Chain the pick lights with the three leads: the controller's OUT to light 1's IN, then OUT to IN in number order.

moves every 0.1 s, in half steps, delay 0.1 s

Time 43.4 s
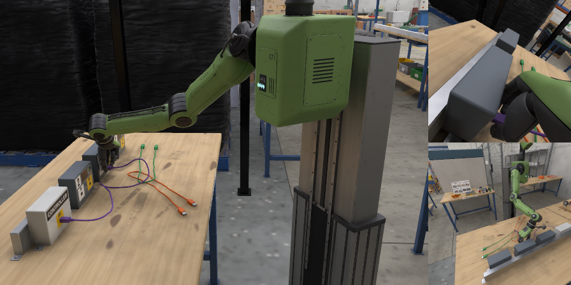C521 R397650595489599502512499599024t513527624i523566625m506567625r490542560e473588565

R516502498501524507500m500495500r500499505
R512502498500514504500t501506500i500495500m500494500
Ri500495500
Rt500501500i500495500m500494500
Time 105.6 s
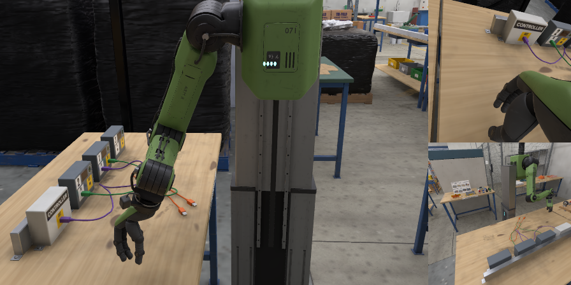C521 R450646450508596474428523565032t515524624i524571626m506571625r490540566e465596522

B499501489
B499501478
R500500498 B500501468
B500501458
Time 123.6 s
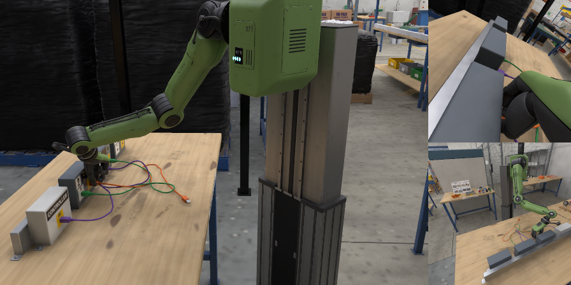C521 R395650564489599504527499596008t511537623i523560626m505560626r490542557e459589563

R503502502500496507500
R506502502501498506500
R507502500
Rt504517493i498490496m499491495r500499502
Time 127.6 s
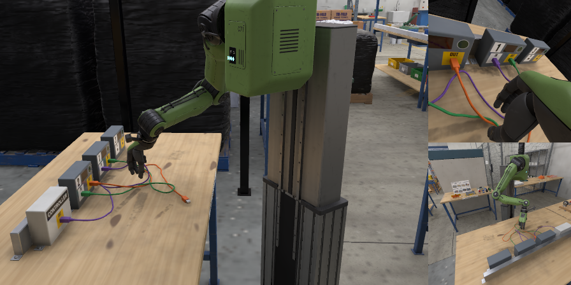C521 R433646568502600493434506575032t515523624i524570625m506570625r490540566e501578604

R543504477499442493500
R543502477498444495500
R544500476498444495500
R544500476498442495500
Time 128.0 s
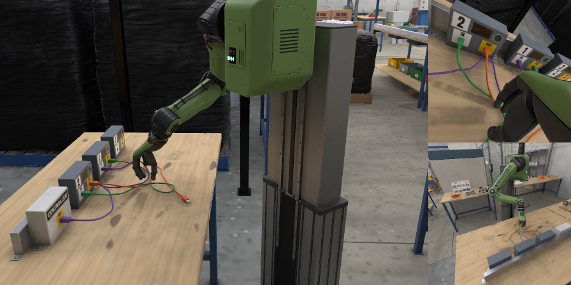C521 R442646564510599495409511540032t515523624i524570625m506570625r490540566e506570611

R546500477497442496500
R550500477497442496500
R552500478496444498500
R553498480496444500500
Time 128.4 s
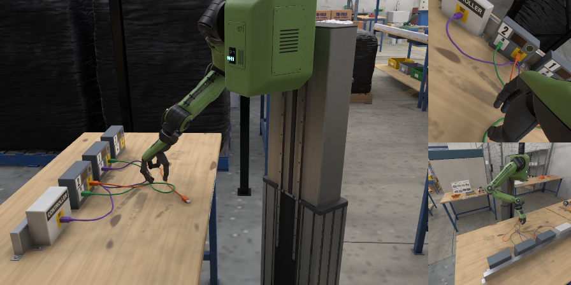C521 R452646559514599500401514498032t515523624i524570625m506570625r490540566e510563615

R553496480496442503500
R555496481495442504500
R557494482493444505500
R555492486492448507500
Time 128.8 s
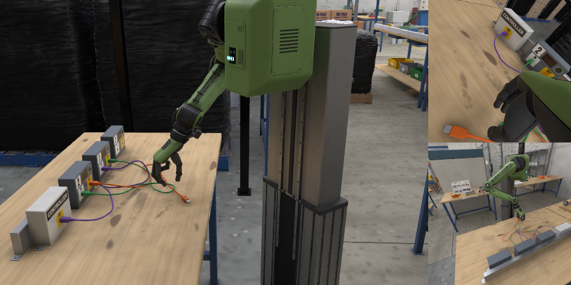C521 R464646555511599502411511456032t515523624i524570625m506570625r490540566e513555619

R534494491495468504500
R513498498499488502500
hold
hold
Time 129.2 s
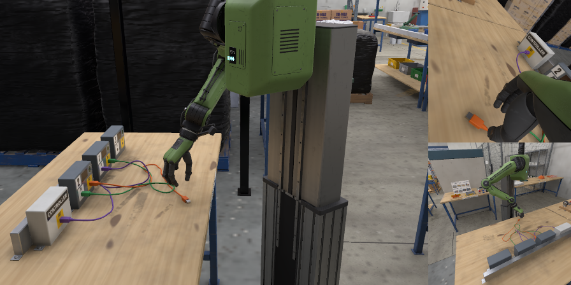C521 R470645553507600501421507439032t515523624i524570625m506570625r490540566e514553620

hold
hold
hold
hold
R500500500
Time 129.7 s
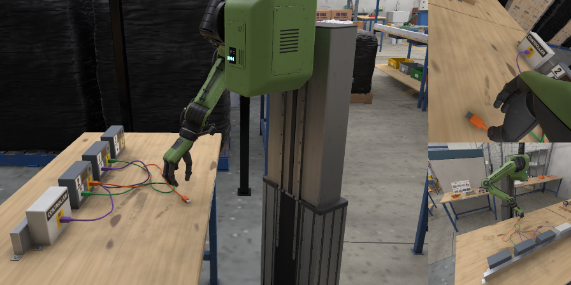C521 R469645553508600501421507439032t515523624i524570625m506570625r490540566e514552620

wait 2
R509524491492508503500
R518546482486518506500
R518552482486518509500
R513546489492512507500t500504500i500496500m500496500
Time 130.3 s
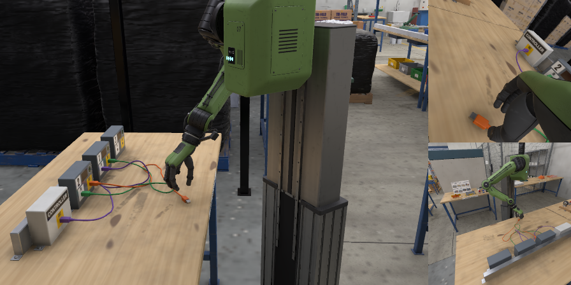C521 R471650551506600496417502444032t515523624i524570625m506570625r490540566e524558616

R505536494495508504500t500505500i500495500m500495500
R499528497498504504500t500505500i500495500m500495500
R497516501t500505500i500495500m500495500
Rt500504500i500495500m500495500
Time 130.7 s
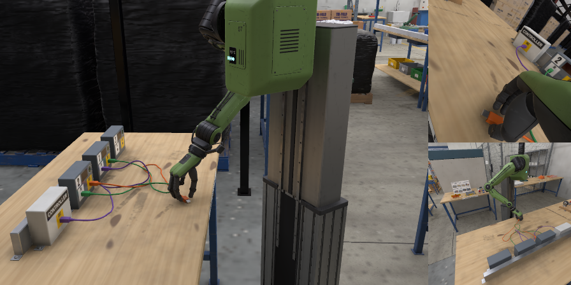C521 R472658549501600491414496450022t515528624i524565625m506565625r490540566e534566607

Rt500505500i500495500m500495500
Rt499505500i500495500m500495500
Rt499505500i500495500m500495500
Rt500501500i500498500m500499500
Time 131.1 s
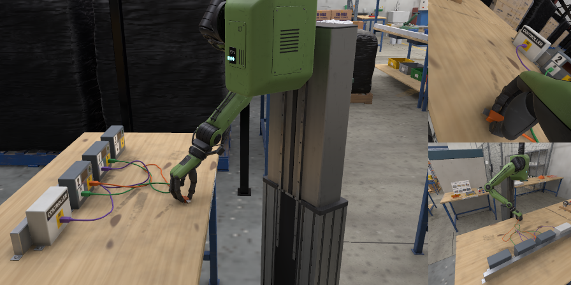C521 R473658550501600491414496450014t516531625i524560626m506561626r490540566e534566607

Rt501512496i499495498m500495497r500501499
Rt502522492i498491496m500491495r500500497
Rt503530487i497487494m499487493
Rt503528488r500500497
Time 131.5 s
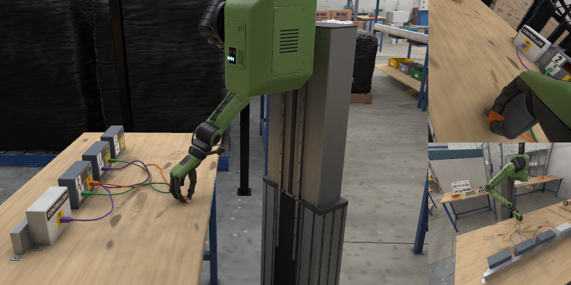C521 R472659550501600491414496450011t516533624i524559625m507559625r490540564e534566607

Ri498485494m499486493r500500497
hold
Rt502527489r500500497
hold
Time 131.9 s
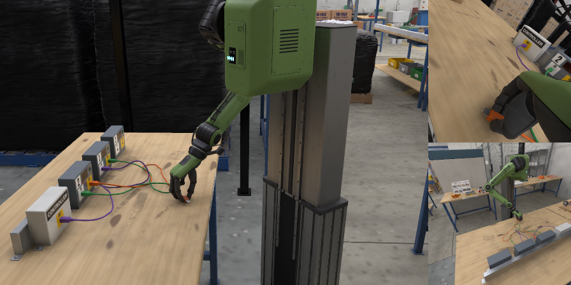C521 R472659550501600491414496450010t516534624i524559625m506559625r490540561e534566607

R498486499501500498500r500501497
R495466502501498494500
R478450507507500490500
R455446517516508486500r500501499
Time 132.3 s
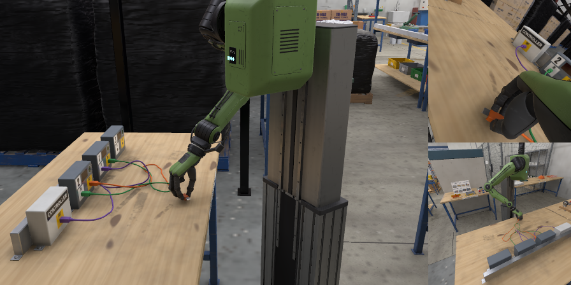C521 R472655550503600492414498449010t516534624i525558625m507559625r490541558e531564610

R454456519517510489500
R475478509509506496500
Rr500501499
hold
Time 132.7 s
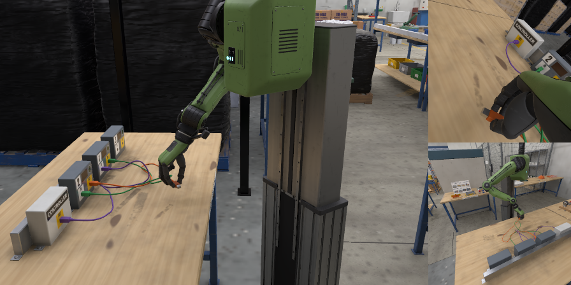C521 R465647553510599501412509454010t516534624i525558625m507559625r490542557e516558618

R501500498
R498500499
B500500499
B502500490
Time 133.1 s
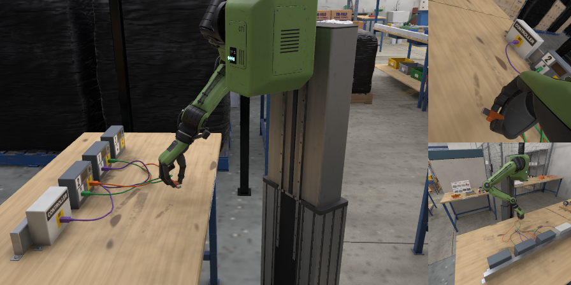C521 R465646553510600501412509454010t516534624i525558625m507559625r490543556e516558617

B506500474
R502500501 B509500457
Rt503528489m499486494 B512499444
B514499436
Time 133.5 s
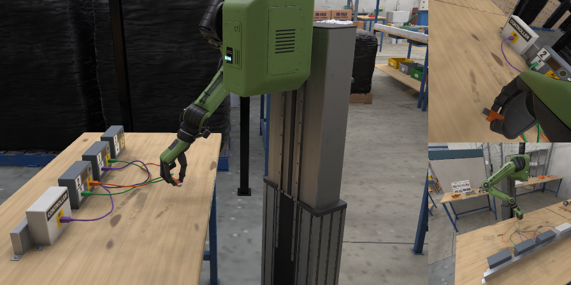C521 R466646559510600500408509462010t516534624i525558625m507559625r490543556e525558618

B514499436
B513499441
B511499452
B507500466
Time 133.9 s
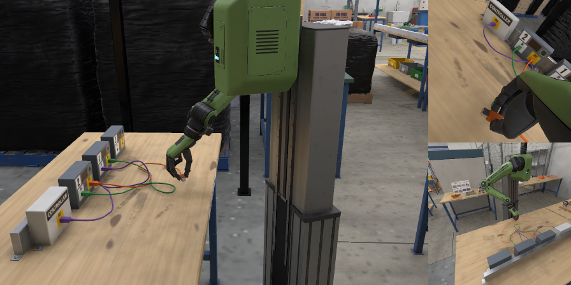C521 R470647569510600498402509480010t516534624i525558625m508559626r490543556e538558617

B503500484
Rt504528488m498486493
hold
hold
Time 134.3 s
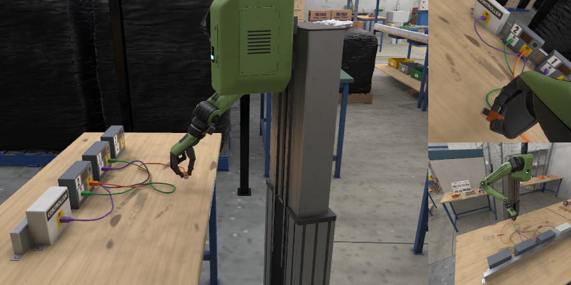C521 R472647572509600498402509484010t516533624i525558625m507559626r490543556e540558616

hold
R473500528507516495500
R446498560513536494500
R433498578515548494500
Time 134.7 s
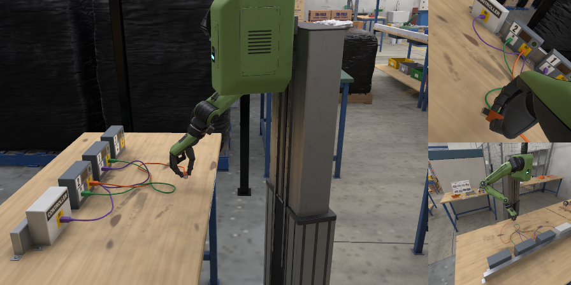C521 R468646576511599500401511493010t516534624i525558625m507559625r490543556e534558619

R432500582516552499500
R434498585515556505500
R436496583513556508500
R438496583513556510500
